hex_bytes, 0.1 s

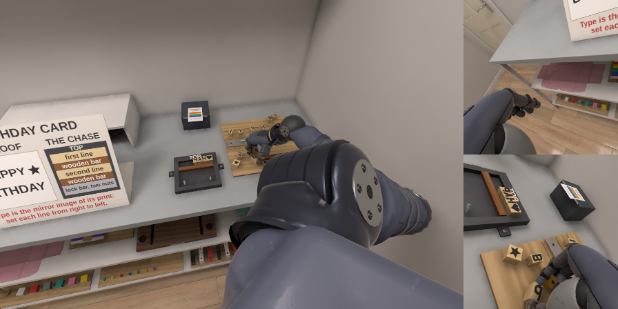R 86 609 531, 0 100 0, -74 0 67, 10, tips 15 29 124, 16 64 126, 6 44 65, -10 41 57, -21 40 52. L -600 555 1, 0 100 0, 87 0 -49, 96, tips 15 12 123, 21 -106 124, 4 -106 125, -13 -107 122, -28 -104 102. Base. Head -60 48. Camera 654, 0 75 67, 100 0 0

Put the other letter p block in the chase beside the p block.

85885777E80780A848FFF800800800800800800800800800800800800800800800800800800800800800000800800800800800800800800800800800800800800800800800800800800
